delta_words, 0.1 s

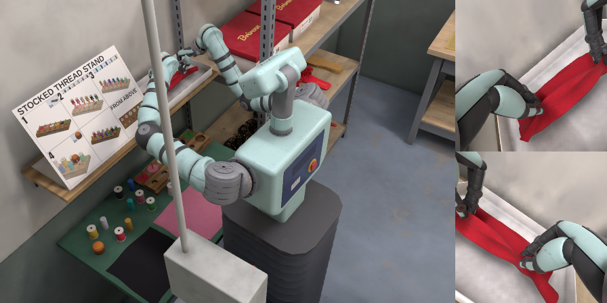R -204 1074 1533, -19 96 -20, -82 -5 57, 0, tips 12 31 105, 18 42 105, 1 42 106. L -283 1075 1439, 9 98 19, 77 5 -64, 0, tips 14 -33 105, 18 -42 105, 4 -38 105. Base. Camera 1544, -2 71 71, 100 2 0

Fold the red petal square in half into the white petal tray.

R left 3 up 11 away 3 tipaway 2 cw 1 tipleft 3t504528487i498482491m503491495 L left 1 up 11 away 1 tipaway 2 ccw 1 tipleft 2 open 1t503472486i498517491m500508494 B500500500
